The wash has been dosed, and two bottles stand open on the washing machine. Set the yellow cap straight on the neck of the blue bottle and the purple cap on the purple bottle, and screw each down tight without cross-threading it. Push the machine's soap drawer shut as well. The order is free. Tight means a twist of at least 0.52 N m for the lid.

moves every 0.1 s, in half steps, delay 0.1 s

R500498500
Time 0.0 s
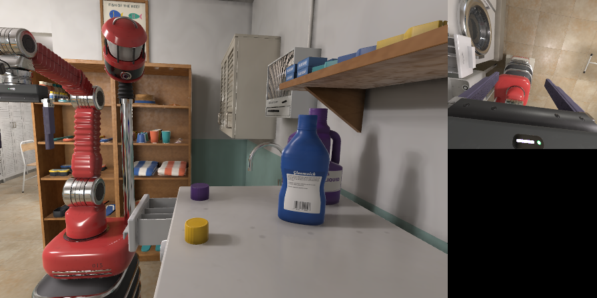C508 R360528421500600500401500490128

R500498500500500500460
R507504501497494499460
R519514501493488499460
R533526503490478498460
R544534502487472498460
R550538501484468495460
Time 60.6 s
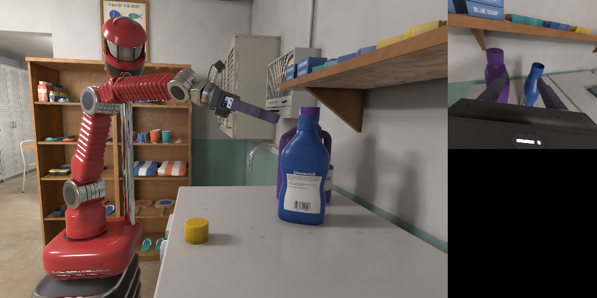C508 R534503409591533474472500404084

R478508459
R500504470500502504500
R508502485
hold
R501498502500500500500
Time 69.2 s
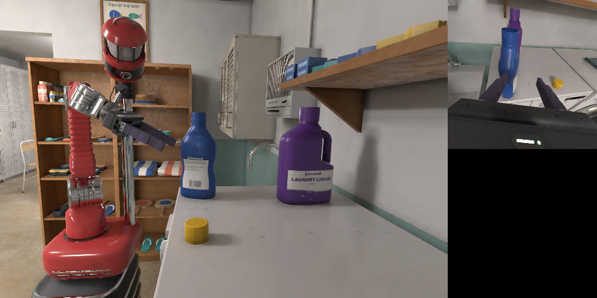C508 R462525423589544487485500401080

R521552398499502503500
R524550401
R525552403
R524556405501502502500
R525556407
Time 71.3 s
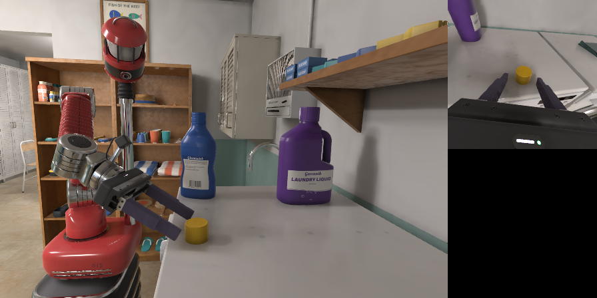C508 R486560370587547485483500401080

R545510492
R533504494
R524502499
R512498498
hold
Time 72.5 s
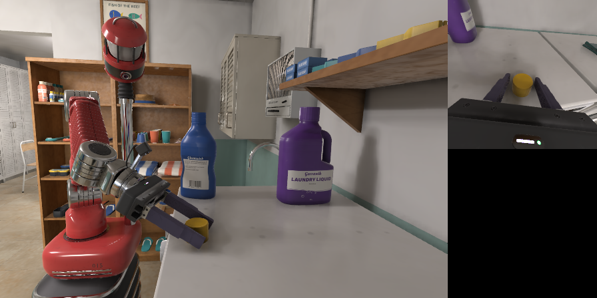C508 R494562368587547485483500401064

R498496501500500500460
R500498500500500500490
R500498500500500500490
R501498502500500500490
hold
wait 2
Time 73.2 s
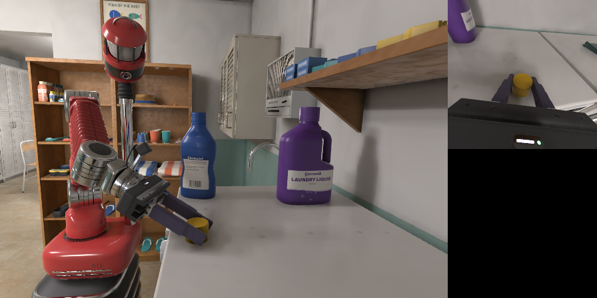C508 R494562368587547485483500401048

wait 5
R497472504500498500500
R498444510500496500500
R496416527499488498500
R495404546499478498500
R492398561499470498500
R490402571501466497500
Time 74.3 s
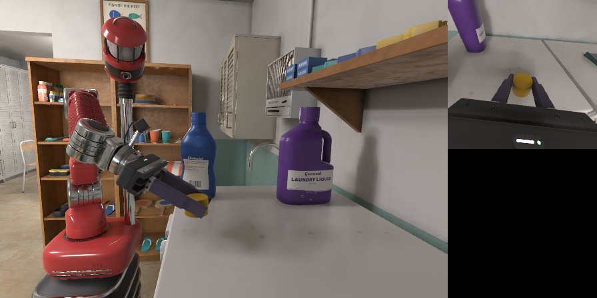C508 R493547374588546492491500400048

R490404575501462497500
R491404577500460496500
R491404577503460496500
R490404575503462496500
R490406575502462499500
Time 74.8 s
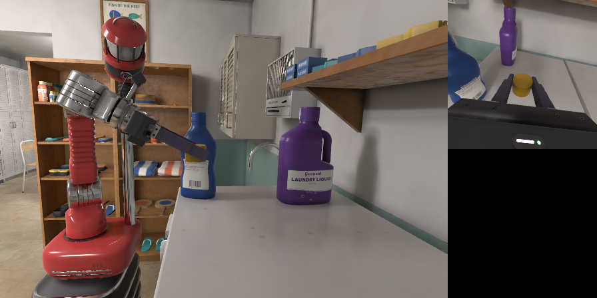C508 R491521393587544521524500403048

R490408580502462499500
R488412584500460500500
R484416590500460500500
R483426595501460502500
R485438601499460503500
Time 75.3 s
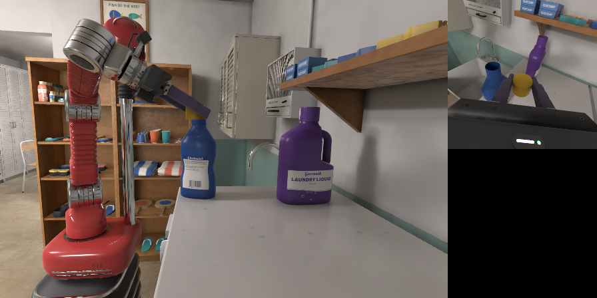C508 R487498414575545549554500416048

R493458594498466501500
R502476585500472500500
R511494564501482502500
R515506542
R509506520500498500500
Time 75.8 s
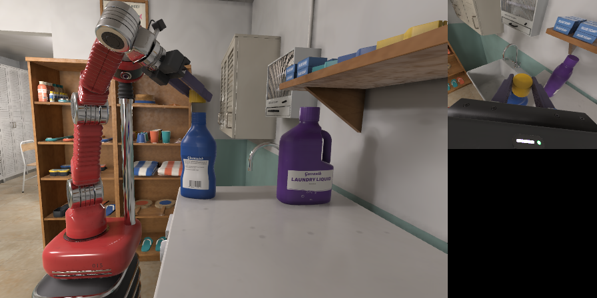C508 R486489436559547566575500433048

hold
R500498500
R501498502
hold
R497500499503500496500
R495502498508500494500
R492502498510500493500
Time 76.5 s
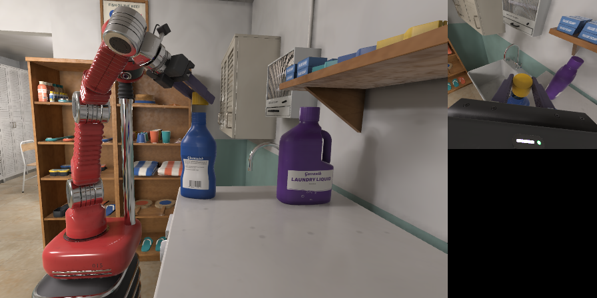C508 R487491439558546567575500434048

R492502498508500494500
R493502499508500494500
R493502499508500494500
R495504498509500491500
R496504497512500489500
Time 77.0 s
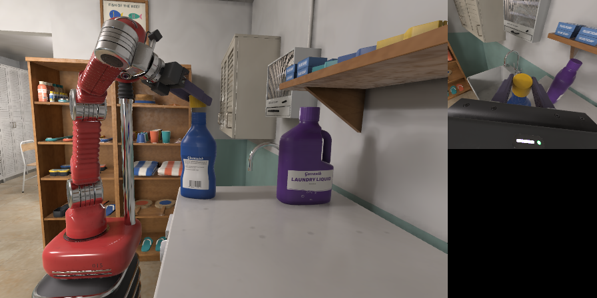C508 R485492438561537570575500434048

R496504497512500489500
R496504497510500490500
R497504499506500494500
R500506500504498498500
R503504505
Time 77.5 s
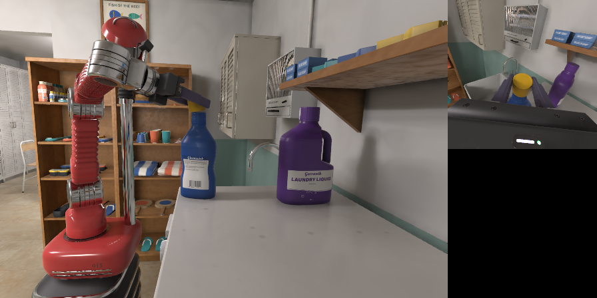C508 R485493437564524573575500434048

R506502508
R508498511
R507500510
R506502508496502505500
R506508506486502512500
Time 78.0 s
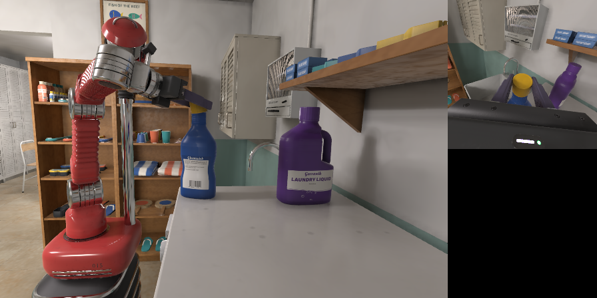C508 R486494439563524574576500435048

R505512504478500518500
R501514502476500519500
R500514500482500517500
R497512499490500510500
R499512498496500505500
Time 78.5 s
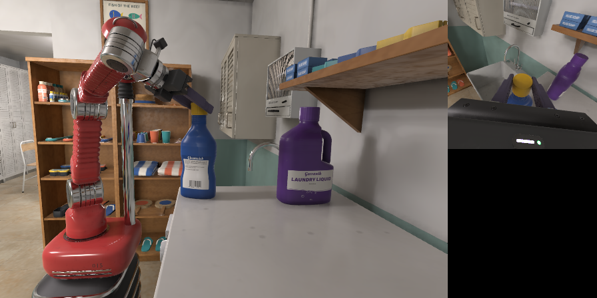C508 R487498440559544568575500434048

R498510501
R498510501
R500510500
R500508500
R500508500
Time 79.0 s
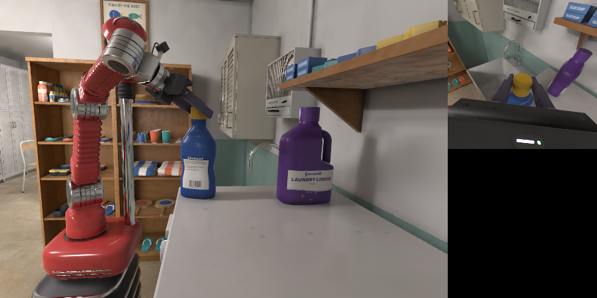C508 R486501440558547567575501434048

R500510500
R500510500
R498510501497500499500
R500512500
R500498500
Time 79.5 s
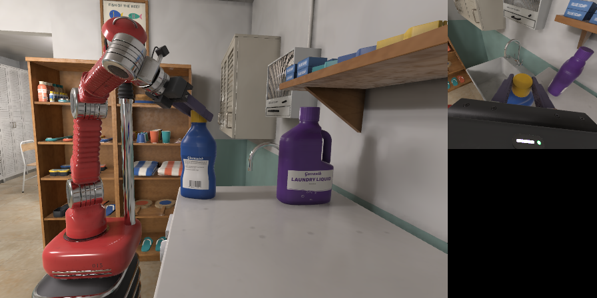C508 R486503440558547567575500434048

hold
R500498500500500500500
R500498500
hold
hold
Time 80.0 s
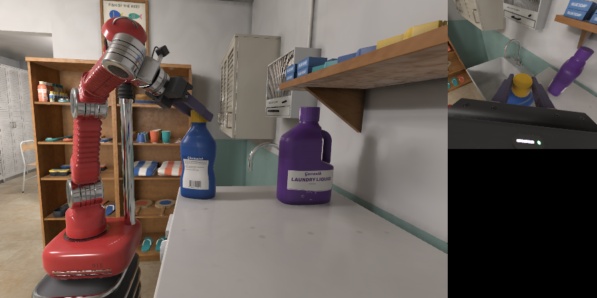C508 R486503440558547567575500434048

R502502499498508501500
R504504498499516503500
R504506495499526503500
R504510495499534503500
R504510495497538504500
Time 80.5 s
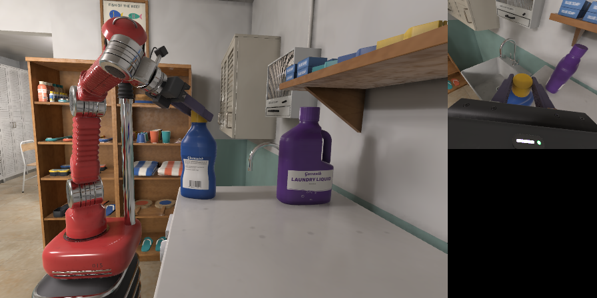C508 R487503439564547560568500427048

R504510495499538503500
R504510495499538503500
R504510495499538503500
R503510496499538503500
R502512495499538503500
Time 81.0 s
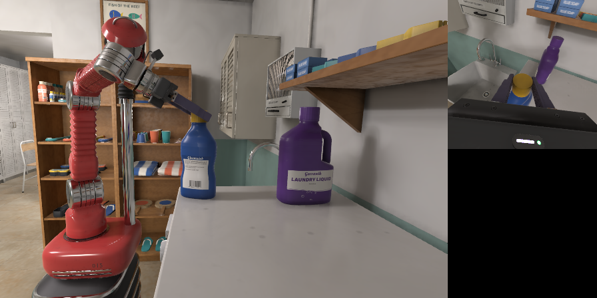C508 R488503438582547533537500407048

R502512495500538504500
R502512495500538504500
R501512497500538504500
R501512497500538504500
R500514496500538504500
